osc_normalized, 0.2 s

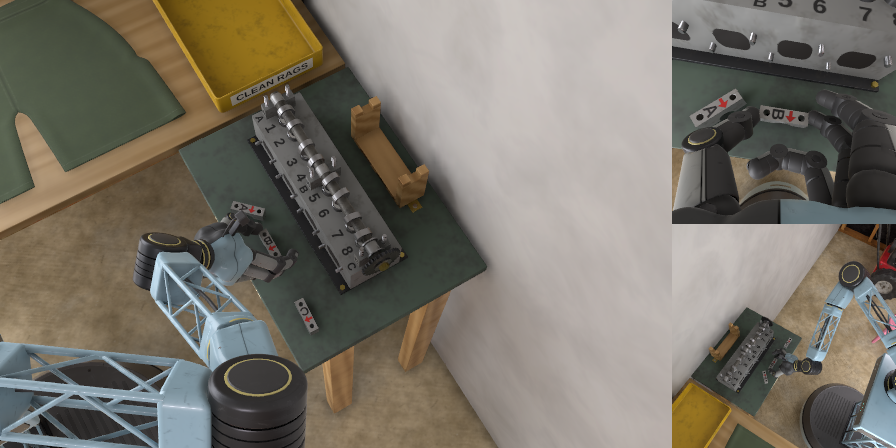R 619 54 848, 68 3 -73, 7 -100 2, 62, tips 0 -44 176, 30 50 178, 0 42 178, -30 -25 119. Base. Camera 457 -496 2252, 20 34 -92, 85 -53 -1

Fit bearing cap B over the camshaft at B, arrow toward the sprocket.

[0.000, 0.000, 0.000, 0.000, 0.000, 0.000, 0.41, 0.000, 0.071, -0.013, 0.000, 0.000, 0.000, 0.000, -0.077, -0.011, 0.000, 0.000, 0.000, 0.000, 0.000, 0.000]
